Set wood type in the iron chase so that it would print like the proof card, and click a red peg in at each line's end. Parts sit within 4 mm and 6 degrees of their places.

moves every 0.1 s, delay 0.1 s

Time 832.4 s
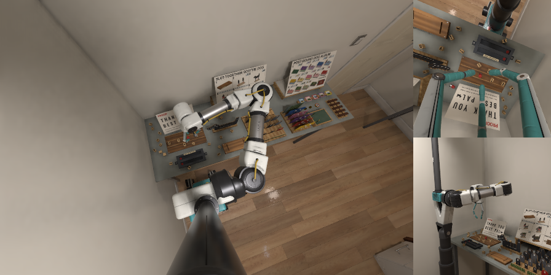C569 R472715336500600500401500485040t500474700i522513699m477513699e560638356

R525539501503490496500
R532553502504489496500
R538564502504487495500
R540568502504486495500
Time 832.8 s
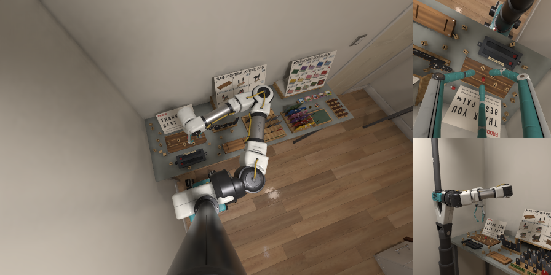C569 R478725337503600503403504477040t500474700i522513699m477513699e564644356

R541569502504486494500e526536493
R541570502504486494500
R539571503504487495500
R535570503504489496500
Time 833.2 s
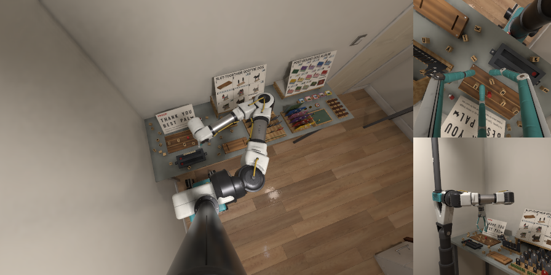C569 R492747339509599508408511463040t500474700i522513699m477513699e572655354

R527562502503492497500
R518550501502495497500e507526493
R509531500e503514496
R503516499
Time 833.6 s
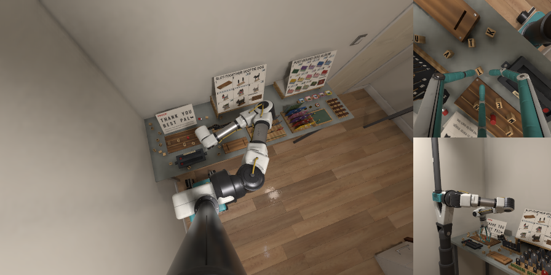C569 R501766340511599511412515454040t500474700i522513699m477513699e577667351

R500505499501499500500
hold
hold
hold
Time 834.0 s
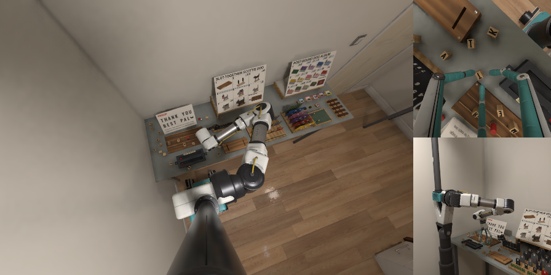C569 R503773341512598512414517453040t500474700i522513699m477513699e576669351

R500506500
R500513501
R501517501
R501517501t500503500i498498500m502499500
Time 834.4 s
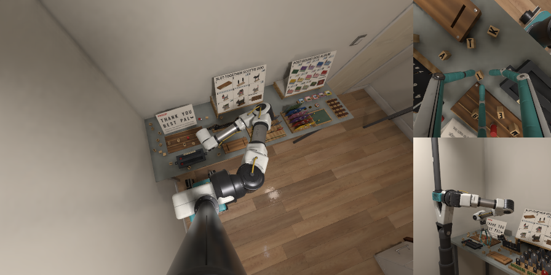C569 R503775341512598512414517452040t500474700i522513699m477513699e576670351

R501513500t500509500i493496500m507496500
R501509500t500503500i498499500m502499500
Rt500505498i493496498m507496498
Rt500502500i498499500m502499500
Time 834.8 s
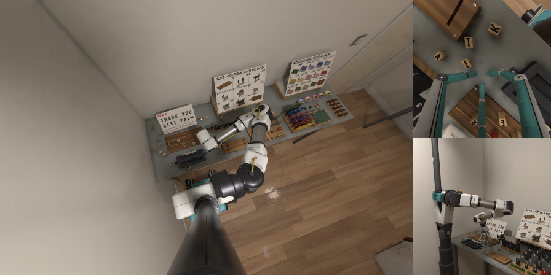C569 R503780341512598513414517452030t500479700i518511699m481511699e576673350

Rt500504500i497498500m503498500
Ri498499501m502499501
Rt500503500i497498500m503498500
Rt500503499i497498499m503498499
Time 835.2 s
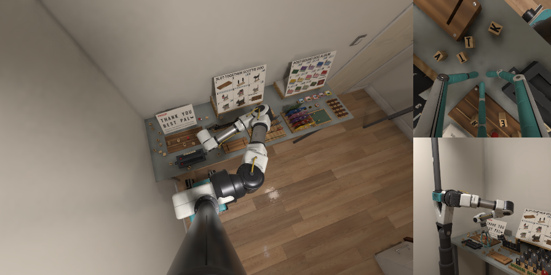C569 R503780342512598513414517452021t500483699i514509699m485508699e576673350

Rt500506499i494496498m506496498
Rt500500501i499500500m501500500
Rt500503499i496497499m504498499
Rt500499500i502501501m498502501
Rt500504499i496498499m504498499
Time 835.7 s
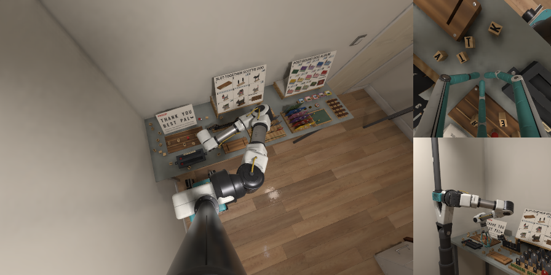C569 R503780342512598513414517452011t500488698i510505698m490506698e576673350

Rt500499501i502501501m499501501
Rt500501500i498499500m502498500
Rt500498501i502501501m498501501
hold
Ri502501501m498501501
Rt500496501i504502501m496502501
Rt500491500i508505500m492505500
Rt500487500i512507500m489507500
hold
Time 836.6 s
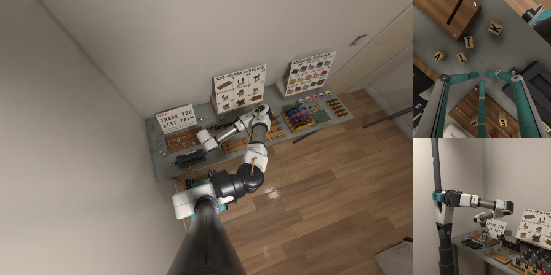C569 R503780342512598513414517452020t500483700i514508700m486508699e576673350

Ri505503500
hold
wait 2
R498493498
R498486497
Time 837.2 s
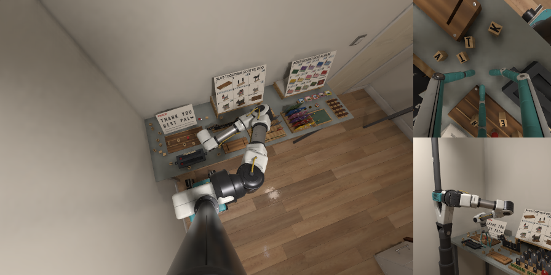C569 R503780342512598513414517452040t500474700i523513699m478513699e576673350

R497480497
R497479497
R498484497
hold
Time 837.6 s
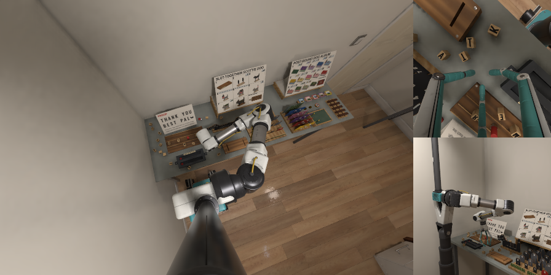C569 R503775341512598513414517452040t500474700i523513699m478513699e577671350

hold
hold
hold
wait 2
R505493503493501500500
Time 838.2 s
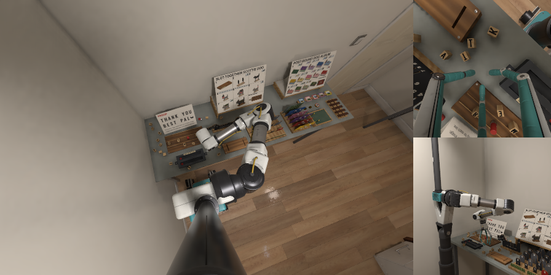C569 R503773341512598513414517452040t500474700i523513699m478513699e577670351

R514488508485502500500
R531488517474503501500
R544493522467504501500
R543501522468504502500e531484486
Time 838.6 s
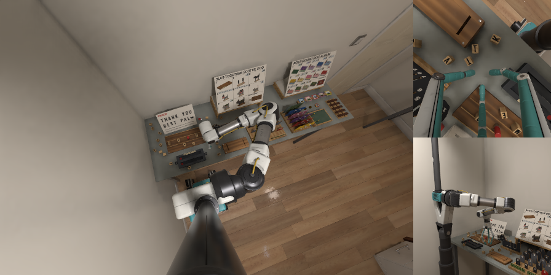C569 R509771343513599495413509452040t500474700i523513699m478513699e583666349

R532506517473504502500
R518507509483502501500
hold
hold
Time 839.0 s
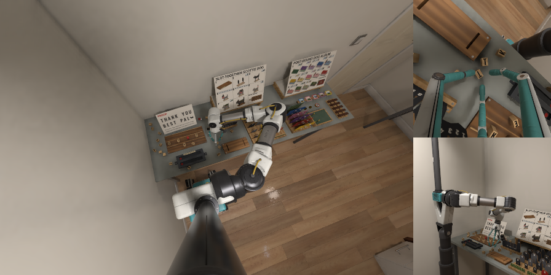C569 R518772346510594467411494455040t500474700i523513699m478513699e589662345

hold
hold
hold
R501505497500501500500
R501511496
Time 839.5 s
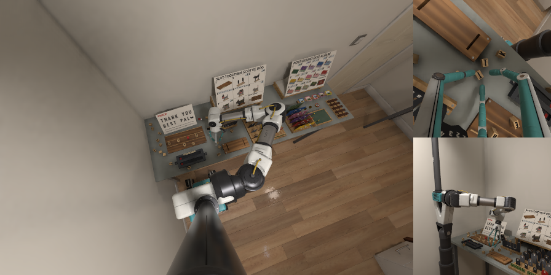C569 R519773346510593466411493455040t500474700i523513699m478513699e589662346

R502515494
R501515494t500503500i498499500m502498500
R501512495t500509500i493496500m507496500
R500508495t500503500i498499500m502499500
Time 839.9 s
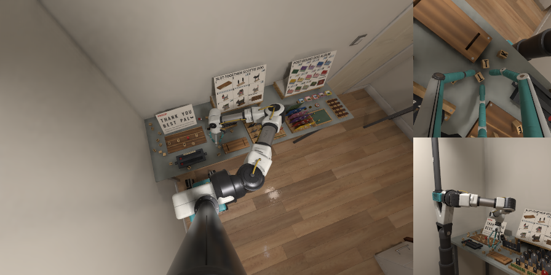C569 R519777345510593465411493456039t500474700i522513699m478513699e589665345

R500504497t500505498i493496498m506496498
Rt500505498i493496498m507495498
hold
hold
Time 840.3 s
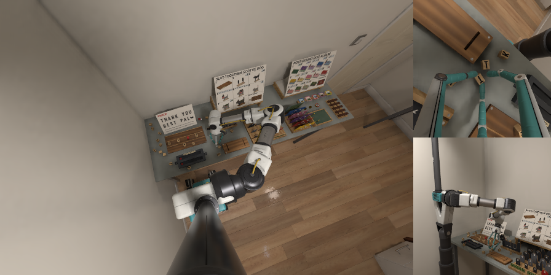C569 R520779344510593465411493456027t500480699i517510698m483510699e588666345

hold
hold
R499487499501502500500m504494498
R498475498501505500500
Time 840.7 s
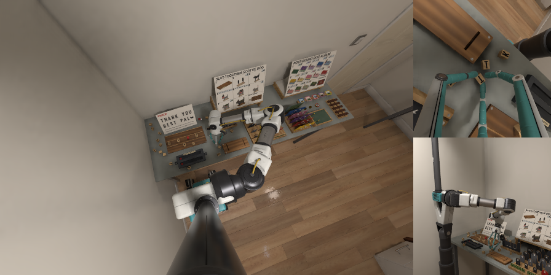C569 R520779344510593465411493456021t500481698i511507697m485511699e589666345

R492465495503514500500
R483465489504524500500e516484492
R468471481505536500500
R455479473504544500500
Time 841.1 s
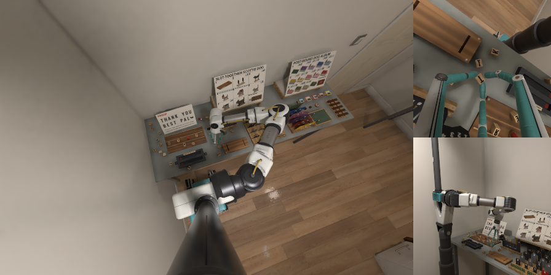C569 R516770343504595468404494471021t500481699i511507697m485510699e592662343

R444487467502548501500
R440494464500550502500
R440500464498550503500e491517503
R443504467497549503500
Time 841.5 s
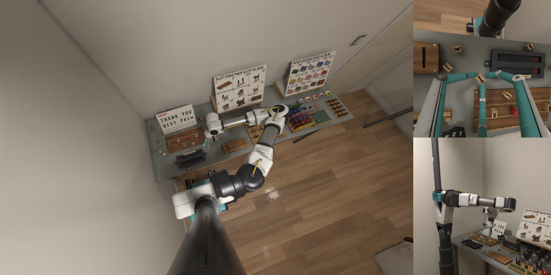C569 R498766334488595473403494523021t500481699i511507697m485510699e592663344

R454510473496542504500m503493498
R467514479495533504500
R481512487497521503500
R491507493498511502500
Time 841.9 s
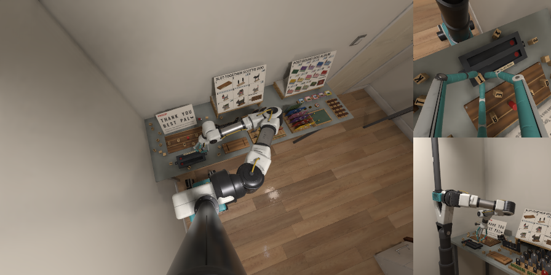C569 R483769326474594478423493563021t500481699i511507697m484510699e589671345

hold
hold
hold
hold
hold
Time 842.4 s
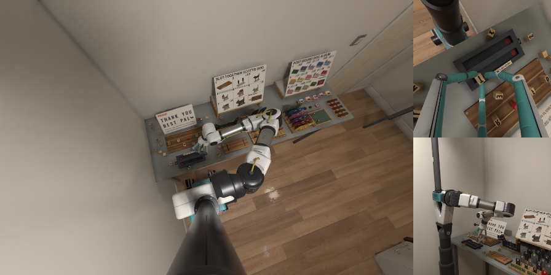C569 R482771325471593478427493568021t500481699i511507697m484510699e589673344

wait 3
R501504499503501501500
R502509498506501502500
R502511497
R501510497
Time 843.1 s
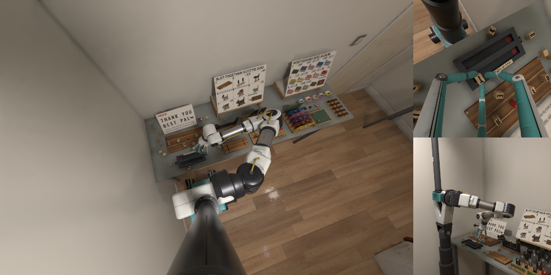C569 R482772326470594482427490568022t500481699i511507697m483510699e590675343

R499509499
R499509499
R500508499
R502506500
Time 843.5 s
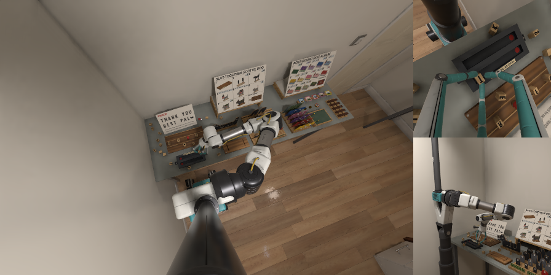C569 R482776326469594483427488568021t500481699i511507697m484509699e590677342

R503504500
R503503500m505495498
hold
hold
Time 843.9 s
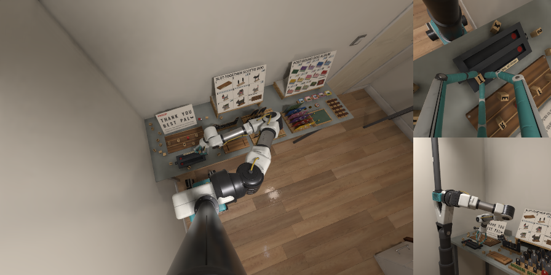C569 R483777326469594483427488568021t500481699i511507697m484509699e591678341

hold
R499499499t500503500m503496499
R499498499t500501500m501499500
R498497499t500499500m499500500
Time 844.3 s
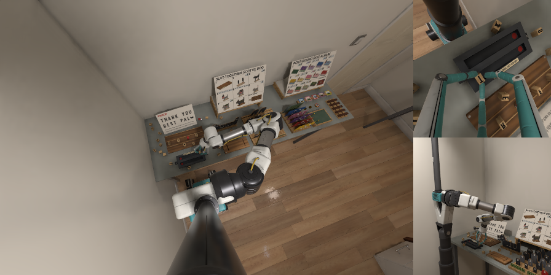C569 R483778326469594483427488568022t500480699i511507697m484509699e591678341

R499496499i501501500m499501500
R502488500t500498500i502501500m498501500
R503480503501500500500t500498500i503502500m498501500
R494471507502498500500t500495500i507504501m496502500e500481505
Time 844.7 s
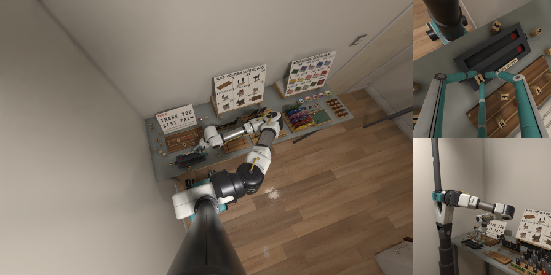C569 R484776326469594483427488568025t500479699i513507697m482511699e591677341

R480468511504495499500i508504501
R460470517506491498500i507504501m497502500
R443476522508487497500i504502501
R431482526509485497500i502502501
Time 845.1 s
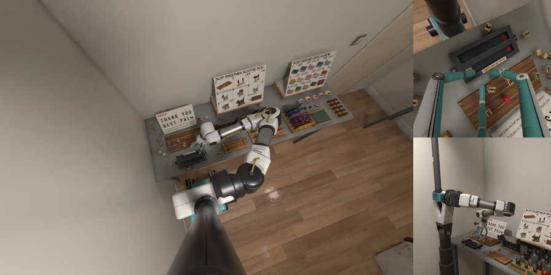C569 R479767330470594485425486564037t500474699i520511698m478513699e587672345

R426487528510484497500e422490529
R424491529510484497500i501501500e419487524
R425494529510484497500i501500500
R424496530510483497500
